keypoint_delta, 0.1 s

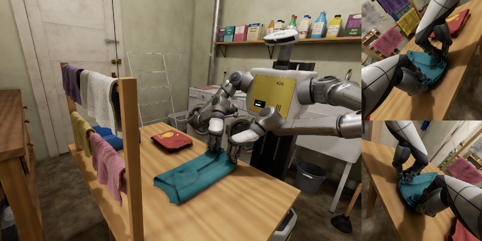R 186 411 743, -3 100 -8, -32 -9 -94, 1, tips 16 37 135, 24 54 136, 3 54 136, -11 51 131. L 252 412 667, -8 100 -2, 98 9 19, 1, tips 17 -39 135, 27 -55 136, 7 -58 136, -11 -51 131. Base. Camera 1252, 1 34 94, 100 -4 0

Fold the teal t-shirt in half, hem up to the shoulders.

R490480492504500501507501509t505540480i496479490m503488493r500501500 L490479493501500502509501503t505461480i492522489m499511494r500500500 B500500500
